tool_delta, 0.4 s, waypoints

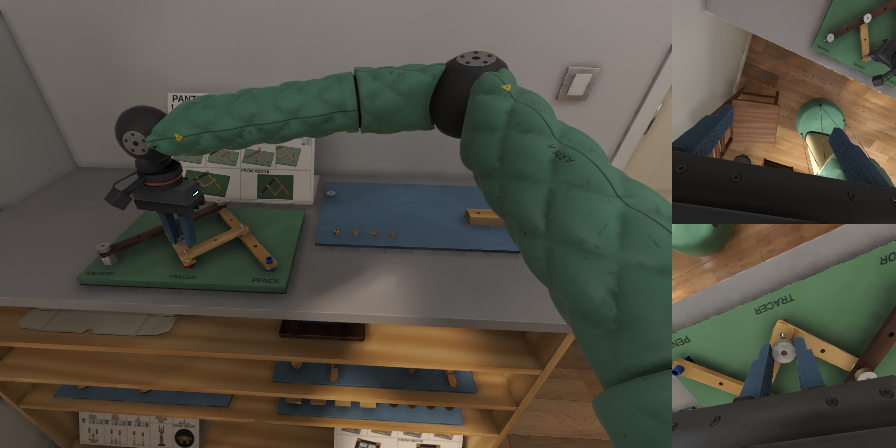R -302 378 499, 0 100 0, -98 0 20, 25. L -587 -20 336, 0 100 0, 99 0 11, 110. Base. Head -6 34. Camera 465, 0 57 82, 100 -1 0

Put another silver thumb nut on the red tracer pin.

R506501508500500500475 L500500500 B500500500
